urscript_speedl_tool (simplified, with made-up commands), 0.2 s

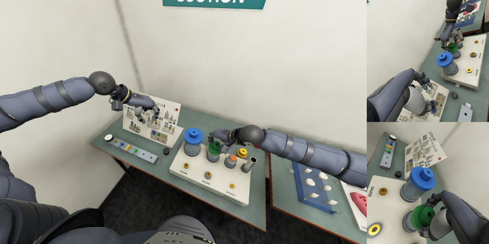R 164 528 330, 1 100 0, -52 1 85, 51, tips 15 14 124, 24 80 125, 6 80 125, -10 41 63, -21 40 56. L -155 391 387, 0 100 0, -88 0 -48, 34, tips 15 -22 125, 24 -71 125, 7 -71 126, -10 -41 65, -21 -39 60. Base. Camera 1472, 0 73 69, 100 0 0

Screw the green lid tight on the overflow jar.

right: speedl(in_tool([-0.003, -0.002, -0.002, 0.00, 0.00, -1.43]), a=5)
right: rq_move(117)
right: set_thumb([0.000, 0.000, 0.000])
right: set_index([0.000, 0.000, 0.000])
right: set_middle([0.000, 0.000, 0.000])
right: set_ring([0.000, -0.002, 0.005])
right: set_little([-0.002, -0.001, 0.006])
left: speedl(in_tool([0.000, 0.000, 0.000, 0.00, 0.00, 0.00]), a=5)
left: rq_move(166)
left: set_thumb([0.000, 0.000, 0.000])
left: set_index([0.000, 0.000, 0.000])
left: set_middle([0.000, 0.000, 0.000])
left: set_ring([0.000, 0.000, 0.000])
left: set_little([0.000, 0.000, 0.000])
set_base([0.000, 0.000, 0.00])
